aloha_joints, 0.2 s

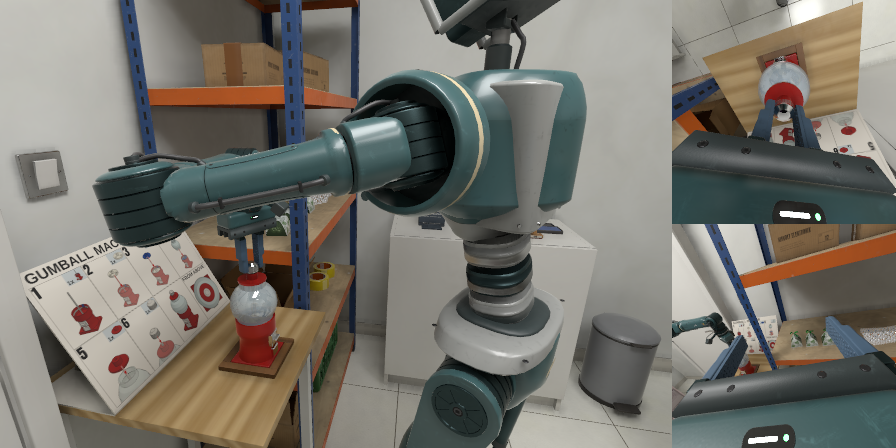R joints 15 34 53 135 -79 89 -10, 344 -318 524, 75 66 -7, 66 -75 -1, 110. L joints 72 58 -78 117 -100 91 -121, 401 236 227, 1 -1 -100, -2 100 -1, 26. Torso joints 491. Base. Camera -194 625 526, 64 -71 -30, -74 -67 0
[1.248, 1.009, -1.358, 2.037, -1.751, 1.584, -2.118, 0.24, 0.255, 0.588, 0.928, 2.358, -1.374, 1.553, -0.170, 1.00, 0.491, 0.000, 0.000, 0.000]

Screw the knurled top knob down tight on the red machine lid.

[1.276, 1.012, -1.399, 2.032, -1.742, 1.561, -2.633, 0.00, 0.253, 0.586, 0.927, 2.358, -1.376, 1.553, -0.173, 1.00, 0.491, 0.000, 0.000, 0.000]
